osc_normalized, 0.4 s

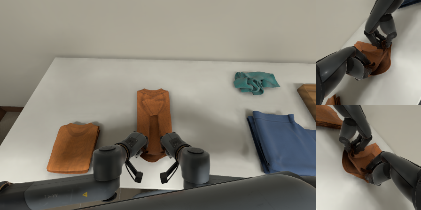R 305 -78 886, 3 3 -100, 97 24 4, 0, tips 16 43 121, 24 57 124, 6 58 124, -13 52 120. L 321 24 886, 1 -4 -100, -82 57 -3, 0, tips 16 -45 121, 24 -56 124, 6 -58 124, -13 -52 121. Base. Head -9 56. Camera 119 -11 1501, 55 -9 -83, -16 -99 0

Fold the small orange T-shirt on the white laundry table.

[0.138, -0.021, 0.156, 0.009, 0.198, -0.001, 1.00, 0.000, 0.000, 0.000, 0.000, 0.000, 0.000, 0.000, 0.000, 0.000, 0.000, 0.000, 0.000, 0.140, -0.013, 0.153, 0.063, 0.188, 0.001, 1.00, 0.000, 0.000, 0.000, 0.000, 0.000, 0.000, 0.000, 0.000, 0.000, 0.000, 0.000, 0.000, 0.000, 0.000, 0.000, 0.000, 0.000]
